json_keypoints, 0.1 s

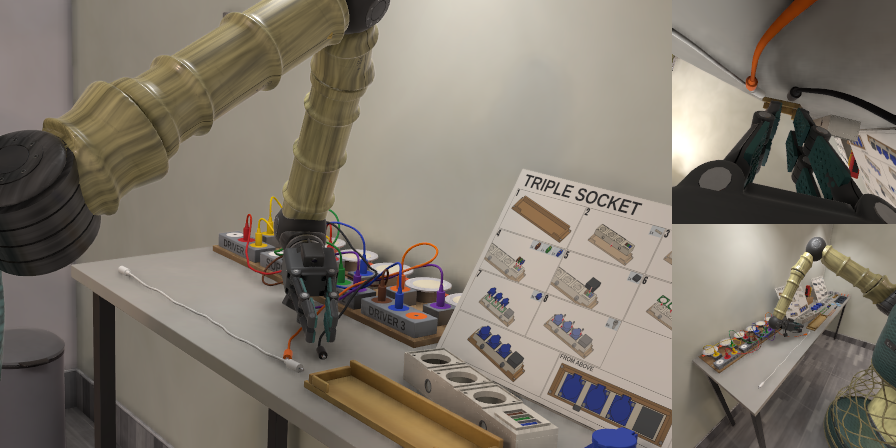R 539 -394 890, -79 -47 -40, 51 -86 0, 18. Camera -927 -932 1422, 92 32 -24, 34 -94 4
{"arm": {"points": [633.1, -337.5, 938.5, 529.0, -377.9, 890.4, 548.7, -410.7, 890.5]}}

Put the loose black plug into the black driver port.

{"arm": {"points": [633.4, -337.8, 929.5, 529.2, -377.6, 881.4, 548.7, -410.6, 881.6]}}
